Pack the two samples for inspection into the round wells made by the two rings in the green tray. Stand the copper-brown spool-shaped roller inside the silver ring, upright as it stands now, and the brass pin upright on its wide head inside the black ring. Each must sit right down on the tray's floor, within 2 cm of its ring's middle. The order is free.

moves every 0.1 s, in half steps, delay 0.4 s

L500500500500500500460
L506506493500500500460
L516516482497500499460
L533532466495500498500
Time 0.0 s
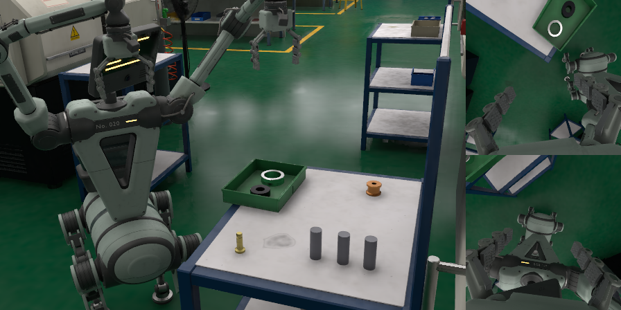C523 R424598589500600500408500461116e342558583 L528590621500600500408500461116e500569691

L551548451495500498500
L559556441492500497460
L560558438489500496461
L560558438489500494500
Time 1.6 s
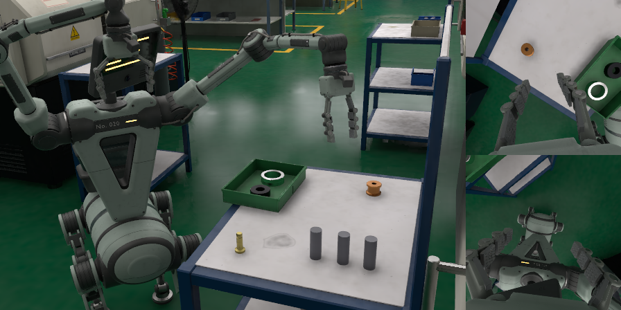C523 R424598589500600500408500461116e342558583 L574634575510596475408500461059e519585661

L538536461495500498500
L522520475497500497500
L512508488
L506502493
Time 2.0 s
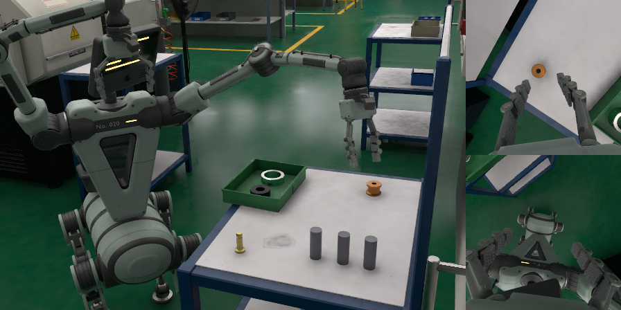C523 R424598589500600500408500461116e342558583 L586646563512595470408500462059e522594647

hold
L500502500
hold
hold
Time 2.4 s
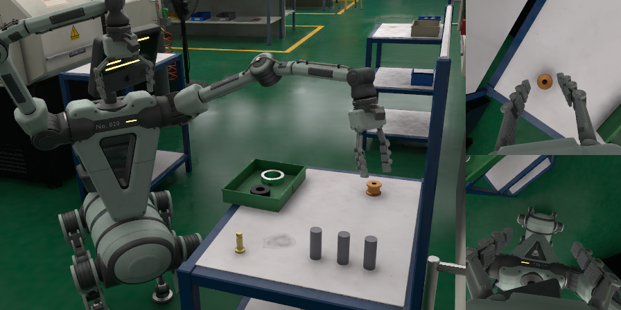C523 R424598589500600500408500461116e342558583 L588648561513594469408500461059e522598641

hold
L500512500
L498522501
L499528503
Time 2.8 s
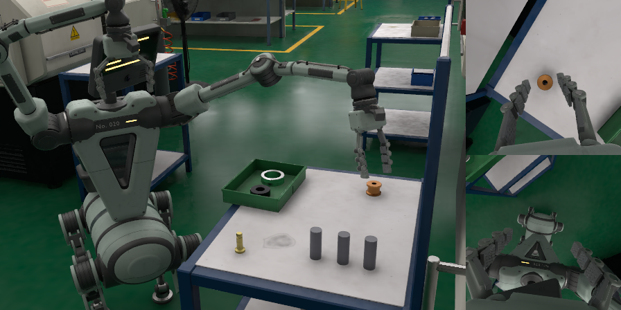C523 R424598589500600500408500461116e342558583 L588648561513594469408500461059e522598642

L499524503
L498518501
L500512500498500501460
L500506500500500500460
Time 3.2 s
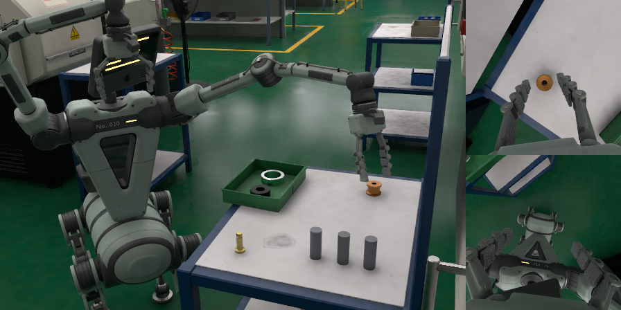C523 R424598589500600500408500461116e342558583 L588653561513594469408500461059e523598643

L500504500500500500460
hold
hold
L500498500500500500460
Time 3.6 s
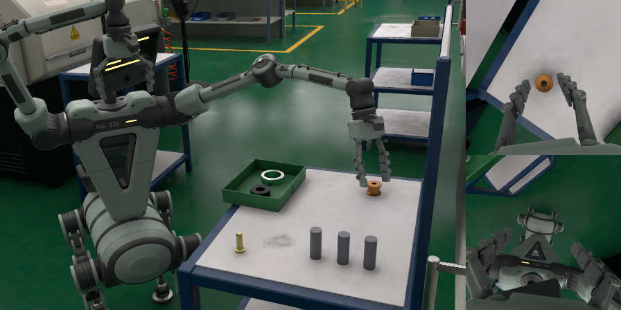C523 R424598589500600500408500461116e342558583 L588655561513594469408500461059e524599644

L500498500500500500460
hold
hold
hold
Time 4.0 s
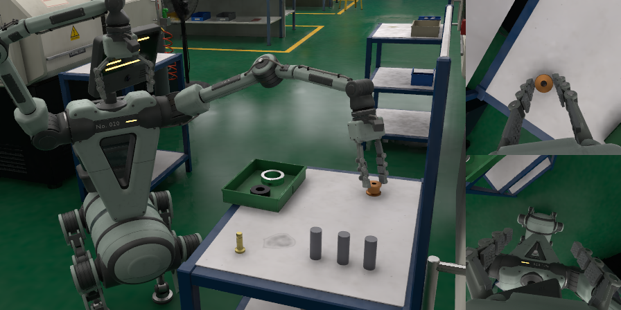C523 R424598589500600500408500461116e342558583 L588655561513594468408500461038e524599644

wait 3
L500482500
L498464501
L490438502
L477422508e483460506
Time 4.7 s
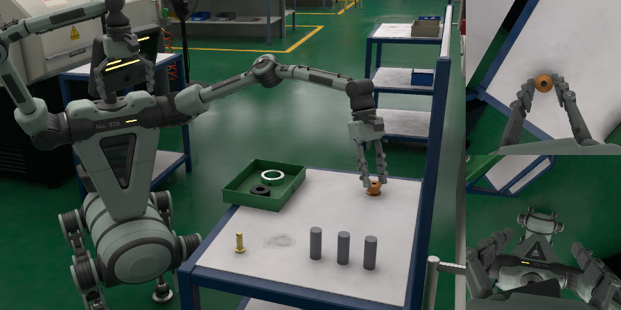C523 R424598589500600500408500461116e342558583 L588655561513594468408500461038e524599644

L449432518500502500500
L421458529
L406482535500502500500
L401494538501504502500
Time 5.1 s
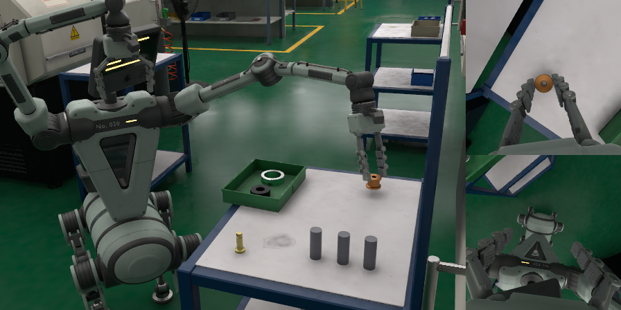C523 R424598589500600500408500461116e342558583 L586644562513594468408500461038e521594644

L399500538
L400500536502504504500
L400500536
L400500536501502502500
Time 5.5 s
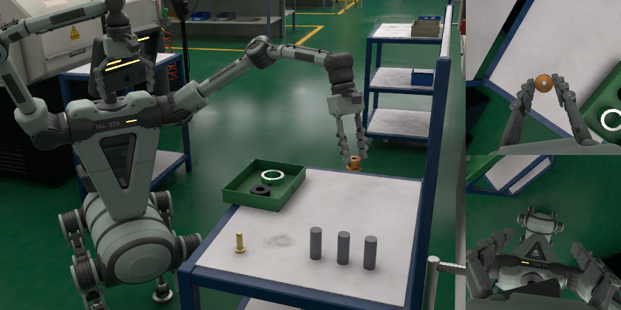C523 R424598589500600500408500461116e342558583 L569638567514594468407501463038e519585664

L398500537501502502500e482486554
L400502536501504502500e482488548
L409510532e485494540
L424518527e490498531
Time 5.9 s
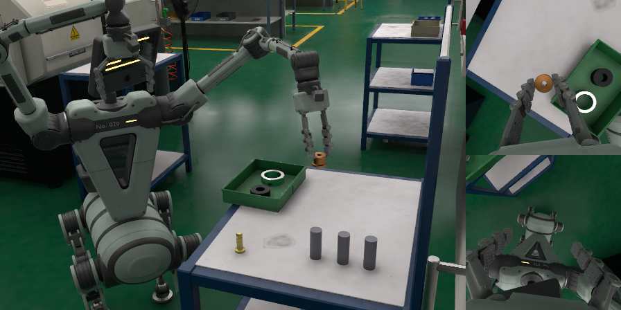C523 R424598589500600500408500461116e342558583 L545638576513594467406500465038e517582679

L451520518
L474520510
L491516504
L498508501
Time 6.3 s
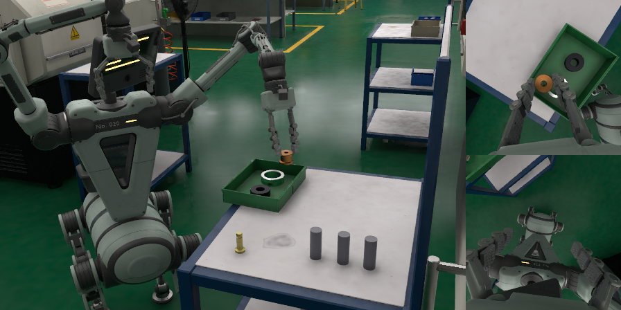C523 R424598589500600500408500461116e342558583 L527640583512594467406500466038e513580688

hold
hold
hold
L498512501
